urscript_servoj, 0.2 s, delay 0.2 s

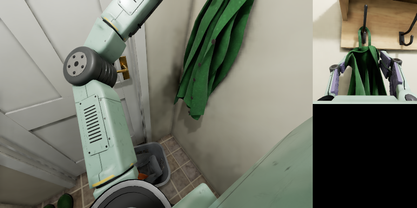R joints 0 116 58 72 28 15 37, 570 -536 1508, -11 -90 42, -99 12 1, 79. Torso joints 596. Head -30 44. Camera 227 -42 1329, 62 -36 -70, -50 -87 0
servoj([0.0034, 2.0189, 1.0161, 1.2563, 0.4841, 0.2548, 0.6461])
rq_move(87)
set_torso([0.596])
set_head([-0.5246, 0.7680])

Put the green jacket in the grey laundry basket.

servoj([-0.0904, 2.1653, 0.9981, 1.1390, 0.5403, 0.5162, 0.4345])
rq_move(107)
set_torso([0.593])
